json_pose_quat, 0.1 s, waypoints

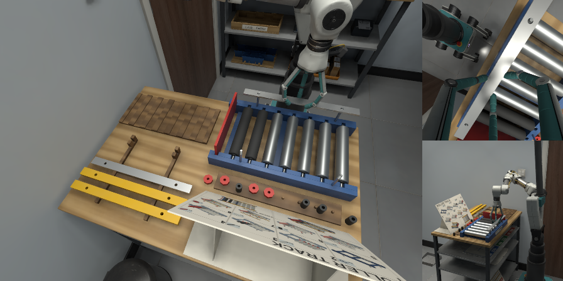R 386 -14 117, -1 0 -100, 100 -1 -1, 44, tips 0 -18 202, 28 18 200, -28 18 200. Base. Camera 983 -86 683, -52 -24 -82, -32 95 -7
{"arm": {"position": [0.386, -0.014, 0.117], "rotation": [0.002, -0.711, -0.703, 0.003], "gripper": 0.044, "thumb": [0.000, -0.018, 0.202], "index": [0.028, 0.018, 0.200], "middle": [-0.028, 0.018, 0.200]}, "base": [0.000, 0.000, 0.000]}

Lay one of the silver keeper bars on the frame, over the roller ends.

{"arm": {"position": [0.386, -0.014, 0.106], "rotation": [0.000, -0.707, -0.708, 0.002], "gripper": 0.029, "thumb": [0.000, -0.003, 0.198], "index": [0.025, 0.008, 0.198], "middle": [-0.025, 0.008, 0.198]}}
